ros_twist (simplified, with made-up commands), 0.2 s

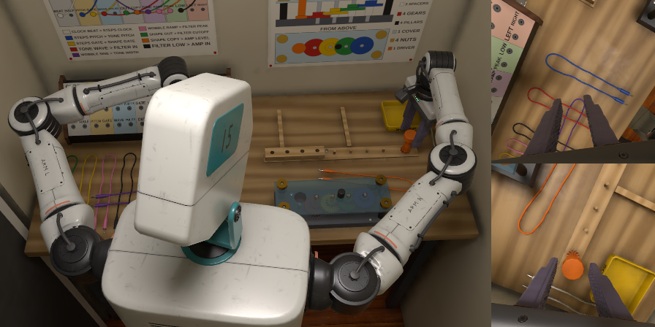R 597 -433 78, 0 0 -100, 91 42 0, 52. L 440 140 149, 0 0 -100, -71 -70 0, 36. Base. Camera -299 -128 1178, 56 10 -82, 13 -99 -3

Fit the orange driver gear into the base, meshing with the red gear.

right_twist: {linear: {x: 0.000, y: 0.000, z: 0.000}, angular: {x: 0.00, y: 0.00, z: 0.00}}
right_gripper: {position: 0.012}
left_twist: {linear: {x: 0.000, y: 0.000, z: 0.000}, angular: {x: 0.00, y: 0.00, z: 0.00}}
left_gripper: {position: 0.036}
cmd_vel: {linear: {x: 0.000, y: 0.000}, angular: {z: 0.00}}
